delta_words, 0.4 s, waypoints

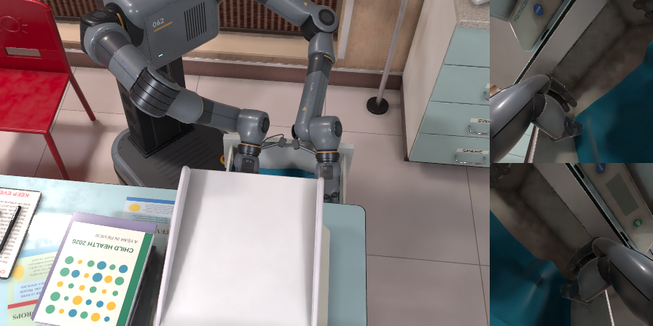R -11 1403 892, -20 95 -24, -6 -25 -97, 28, tips 17 24 124, 26 69 125, 6 69 125, -15 69 121. L 208 1404 866, 15 95 -28, 15 26 95, 29, tips 17 -24 124, 26 -69 125, 6 -69 124, -15 -70 121. Camera 2050, -1 81 59, 100 1 0

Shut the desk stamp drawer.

R left 5 up 119 away 73 tipaway 22 cw 2 tipright 12 open 1t500500500i500501500m500500500r500499500 L right 20 up 119 away 71 tipaway 25 ccw 2 tipleft 6 open 1t500500500i500500500m500500501r500500499
